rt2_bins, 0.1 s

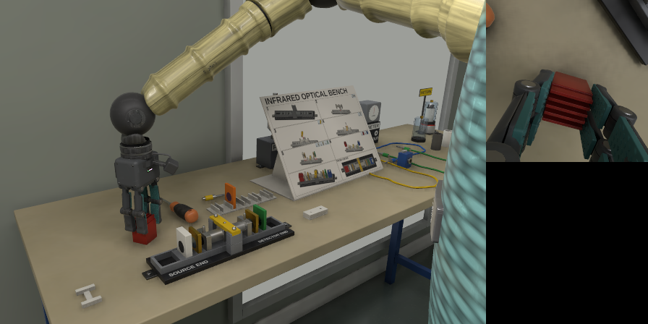R 746 -277 50, 0 -1 -100, -9 100 -1, 40. Camera 213 299 433, 43 -85 -32, -89 -45 0

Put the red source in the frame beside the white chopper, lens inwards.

0 128 129 142 129 127 126 184
